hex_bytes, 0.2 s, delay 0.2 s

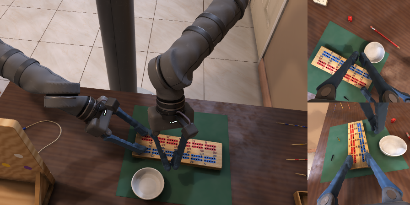R -21 680 404, 76 63 -12, -16 0 -99, 39. L 56 647 316, 5 92 -39, -98 -4 -21, 3. Camera 715, 2 78 62, 100 -2 0

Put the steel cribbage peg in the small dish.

800800800800800800AE287190084C7728C5952FFF
